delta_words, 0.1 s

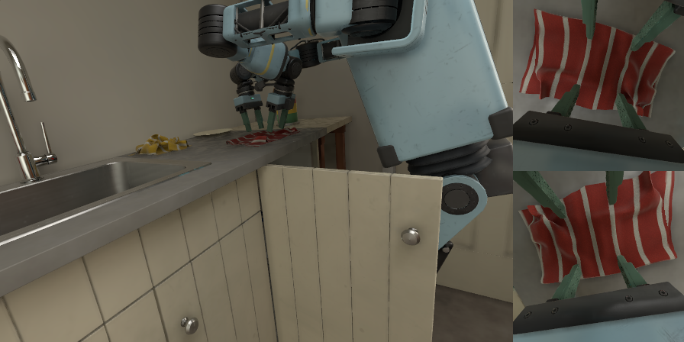R -19 111 1052, 14 98 -11, -63 0 -78, 66. L 59 112 986, -27 94 21, 62 0 79, 66. Base. Camera 1064, -3 26 96, 99 12 0

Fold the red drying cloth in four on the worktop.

R right 1 down 12 tipaway 0 L down 11 away 1 tipaway 0 B500500500
